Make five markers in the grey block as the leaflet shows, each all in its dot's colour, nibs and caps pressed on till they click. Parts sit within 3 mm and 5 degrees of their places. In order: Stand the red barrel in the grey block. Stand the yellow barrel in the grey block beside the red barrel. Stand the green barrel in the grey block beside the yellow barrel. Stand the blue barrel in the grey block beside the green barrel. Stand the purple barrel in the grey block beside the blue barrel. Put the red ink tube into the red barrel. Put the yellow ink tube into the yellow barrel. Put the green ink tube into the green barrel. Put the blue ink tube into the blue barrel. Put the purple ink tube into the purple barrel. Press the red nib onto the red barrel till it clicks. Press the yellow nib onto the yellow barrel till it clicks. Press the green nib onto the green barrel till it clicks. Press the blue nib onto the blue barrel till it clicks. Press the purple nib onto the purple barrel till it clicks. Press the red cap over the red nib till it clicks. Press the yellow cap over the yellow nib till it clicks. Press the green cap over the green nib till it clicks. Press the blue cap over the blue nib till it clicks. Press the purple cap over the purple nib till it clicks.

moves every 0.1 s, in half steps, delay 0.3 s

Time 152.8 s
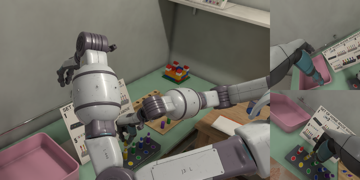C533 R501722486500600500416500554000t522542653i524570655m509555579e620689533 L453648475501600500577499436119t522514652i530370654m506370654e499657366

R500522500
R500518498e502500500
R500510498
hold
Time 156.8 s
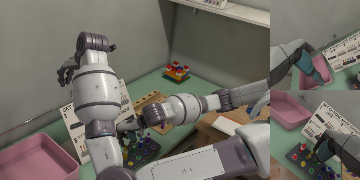C533 R501730486499600500416499554003t521540653i524571655m509555579e623692532 L453648475501600500577499436119t522514652i530370654m506370654e499657366

R509462517t501489500i498514499m500499509
R520462535t501493500i499510500m500499509
R536480564500502500500t501497500m500500503e541486543
R549498585500504500500t500501500m500500503e563488552
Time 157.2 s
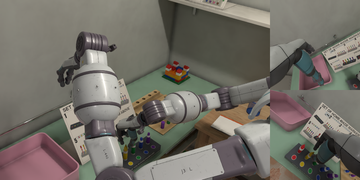C533 R501726487499600500416499554013t520533653i523579654m509554582e622690533 L453648475501600500577499436119t522514652i530370654m506370654e499657366

R554508596500506498500t500501500m500500503e573490551
R554510596500508498500m500501504e575490545
R554510594498510500500i500499500m500500503e576488541
R554512594500512500500m500501502e574488537
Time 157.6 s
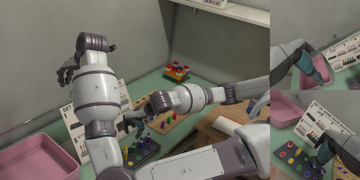C533 R510723502499600501417499556020t521529653i523587655m509553589e631687542 L453648475501600500577499436119t522514652i530370654m506370654e499657366

R552512595500514500500e570486534
R552514593500514498500e568484530
R554514594500514498500e568484526
R554510596500514500500e567482524
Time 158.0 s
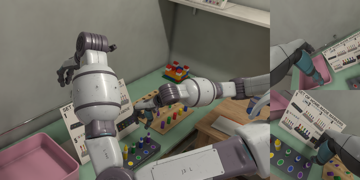C533 R521724522499600500422499562020t521530653i523586655m509554592e648685551 L453648475501600500577499436119t522514652i530370654m506370654e499657366

R554514594500514500500e567482522
R552514593500514500500e563482520
R552514595500514498500e559480518
R554514596500512498500e557478518
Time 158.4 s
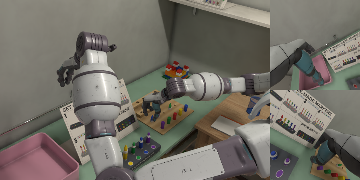C533 R533727543499600500429500570020t521530653i523586655m509554593e663681557 L453648475501600500577499436119t522514652i530370654m506370654e499657366

R554514594500512500500e557476516
R554516594500512500500e555476514
R552514593502508500500e551474511
R552516591502506500500e550474509
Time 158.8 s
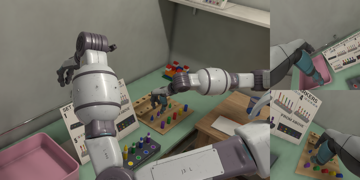C533 R545730564500600499436500577020t521530653i523586655m509554593e676677561 L453648475501600500577499436119t522514652i530370654m506370654e499657366

R554516594500506500500e548474509
R554518594e546476509
R551520585e540478507
R543520575e532482504
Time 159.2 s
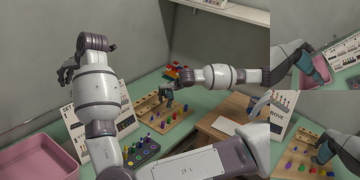C533 R557734585500600500441500581020t521530653i523586655m509554593e688671563 L453648475501600500577499436119t522514652i530370654m506370654e499657366

R527520552e518492501
R514526525e506502498
R505518508
R500504502
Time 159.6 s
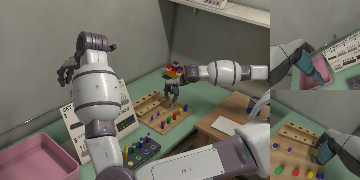C533 R567738602500600499442500581020t521530653i523586655m509554593e697666565 L453648475501600500577499436119t522514652i530370654m506370654e499657366

hold
hold
R500508500t500501500i500498500
R500516500t500504500i500495500
